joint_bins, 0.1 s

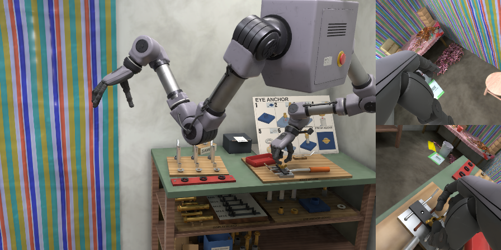R joints -30 40 110 72 -63 -68, 230 -339 56, -9 2 -100, 35 94 -1, 9, tips 16 29 108, 22 63 109, 5 43 72, -11 41 62, -27 38 57. L joints 26 2 115 -26 -109 32, 507 353 383, 5 0 -100, -68 -73 -3, 96, tips 15 12 123, 26 -105 124, 5 -106 125, -16 -106 122, -40 -102 103. Torso joints 766. Base. Camera -596 1169 704, 65 -70 -28, -73 -69 3

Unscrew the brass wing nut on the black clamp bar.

116 122 134 101 154 173 24 128 128 128 128 128 128 128 128 128 128 128 128 128 128 128 128 128 128 128 128 128 255 128 128 128 128 128 128 128 128 128 128 128 128 128 128 128 128 128 128 128
